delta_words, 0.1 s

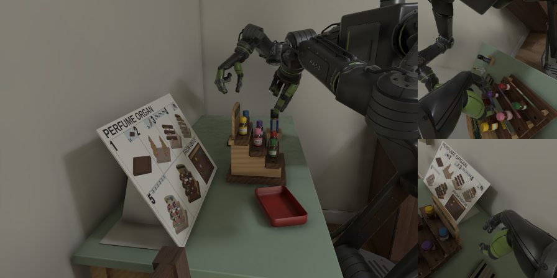R 75 153 1029, 4 98 -20, -97 0 -22, 32, tips 15 23 124, 24 70 126, 6 70 126, -10 40 66, -21 39 60. L 203 188 834, -36 91 18, -40 2 -92, 31, tips 14 -23 124, 24 -70 126, 6 -70 125, -10 -41 66, -21 -39 59. Base. Camera 1185, -1 31 95, 100 4 0

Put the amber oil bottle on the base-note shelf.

R right 0 open 1i500500500m500500500r500500499l500500500 L left 3 up 26 near 31 ccw 4 open 1t500500500i500499500m500500500r500500500l500500500 B500500500
